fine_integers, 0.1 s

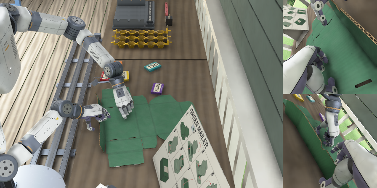R 459 -61 52, 33 6 -94, 76 58 30, 50, tips 16 5 121, 15 96 125, 6 44 75, -10 40 66, -22 39 60. L 566 56 -2, 21 3 -98, -16 99 0, 25, tips 13 -18 106, 17 -74 106, 6 -43 73, -10 -41 65, -21 -39 58. Base. Camera 594 -1327 1135, 3 80 -59, 100 -5 -1
45861,-6107,5191,13007,25403,2929,5034,1573,460,12123,1462,9632,12470,597,4355,7469,-990,4012,6647,-2154,3911,6003,56603,5570,-194,-2350,29160,212,2501,1347,-1849,10591,1680,-7354,10550,600,-4347,7310,-955,-4061,6494,-2130,-3927,5832,0,0,0

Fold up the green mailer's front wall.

46483,-6379,5137,13478,26177,1653,6128,1485,-546,12438,1562,9932,12570,596,4353,7452,-992,4016,6654,-2100,3952,5926,56551,5677,-1597,-2377,29226,258,2780,1652,-1735,10710,1614,-7616,10770,603,-4349,7234,-957,-4064,6510,-2101,-3931,5779,6,0,-1
